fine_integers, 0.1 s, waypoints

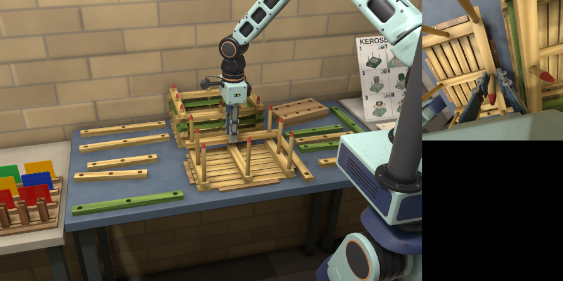R 465 313 69, 0 1 -100, 100 1 0, 23. Base. Camera -641 627 726, 84 -19 -51, -22 -97 -1
46465,31318,6872,-22099,-22225,-99,2340,0,0,0

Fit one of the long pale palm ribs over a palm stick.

46455,31345,5971,-22257,-22186,4,0,0,1,0
